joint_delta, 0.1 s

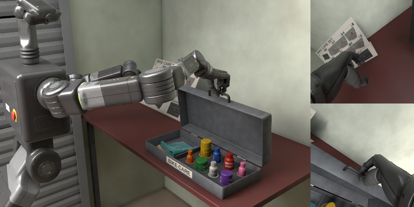R joints 112 53 -107 87 64 -46 48, 650 -321 296, 30 0 -95, 95 -1 30, 0, tips 15 37 124, 23 52 126, 6 52 124, -10 43 56, -22 42 51. L joints 64 24 -56 86 26 -80 51, 630 121 152, 14 1 -99, -99 -7 -14, 46, tips 15 -17 124, 24 -77 125, 6 -77 125, -10 -40 66, -21 -39 60. Torso joints 303. Base. Camera -340 -1245 736, 55 76 -34, 81 -59 -2

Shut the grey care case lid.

R508529498549467498530499t502521492i497489495m499493497r500500500l501499500 L500500500501500500500501t500501500i500500500m500500500r500500500l500500500 B500500500
